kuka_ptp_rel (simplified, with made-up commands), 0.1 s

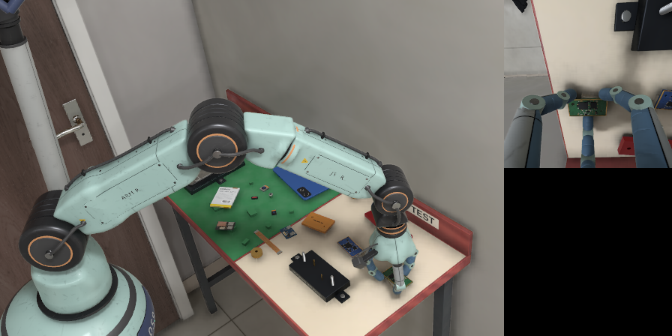R joints 2 53 68 1 51 -90, 616 -25 15, 0 0 -100, 4 100 0, 43, tips 0 -28 146, 25 13 146, -27 16 146. Torso joints 281. Base. Camera 400 -815 959, -3 81 -59, 98 -9 -18

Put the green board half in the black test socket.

PTP_REL {A1 0.00, A2 -0.21, A3 0.07, A4 0.00, A5 0.14, A6 0.00}
GRIP(28.2)
